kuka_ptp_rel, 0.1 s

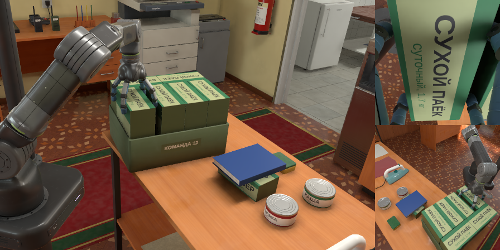R joints -12 38 81 95 138 -80 -76, 202 444 234, 6 1 -100, 99 -9 6, 144, tips 0 -80 146, 79 -1 147, 0 80 146, -80 0 147. Camera 618 -671 796, -17 86 -48, 97 22 6

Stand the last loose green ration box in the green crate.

PTP_REL {A1 1.20, A2 -0.64, A3 0.92, A4 -0.95, A5 0.83, A6 -0.68, A7 0.01}
GRIP(145.5)
SET_index({index_x 0.4, index_y 1.0, index_z 1.0})
